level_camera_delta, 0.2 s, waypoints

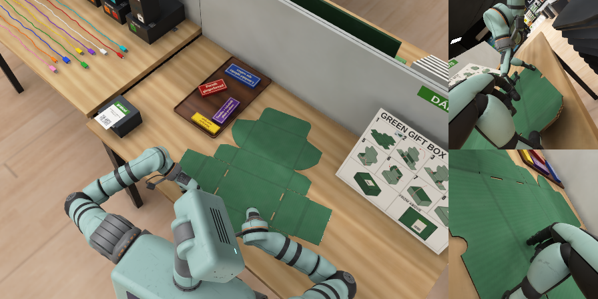R 77 1346 528, 1 100 0, 8 0 100, 63, tips 10 -12 102, 11 90 103, 5 37 62. L -105 1309 608, 30 94 -15, -84 33 43, 34, tips 13 -6 91, 13 -70 91, 5 -37 62. Base. Camera 1356, -1 85 52, 100 1 0

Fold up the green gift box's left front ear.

R500509500499500500485t505509503i504496502m500500500 L522483490499500499492t498493498i499500500m500500500 B500500500
